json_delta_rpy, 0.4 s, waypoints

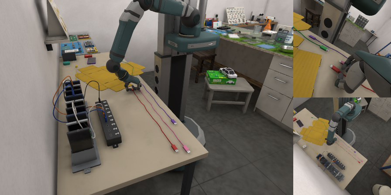R 95 -390 4, -20 2 -98, 11 99 -1, 6, tips 18 32 106, 18 62 108, 6 43 74. Base. Camera 1051 -694 556, -79 33 -51, 38 92 0

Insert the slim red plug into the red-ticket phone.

{"arm": {"position": {"x": 0.0, "y": -0.2, "z": -9.9}, "rotation": {"roll": -0.2, "pitch": 0.0, "yaw": 0.1}, "thumb": {"thumb_x": -0.1, "thumb_y": -0.5, "thumb_z": -0.2}, "index": {"index_x": 0.1, "index_y": 0.5, "index_z": -0.2}, "middle": {"middle_x": 0.4, "middle_y": -0.5, "middle_z": -0.2}}, "base": {"forward": 0.1, "left": 0.0, "turn_left": 0.0}}
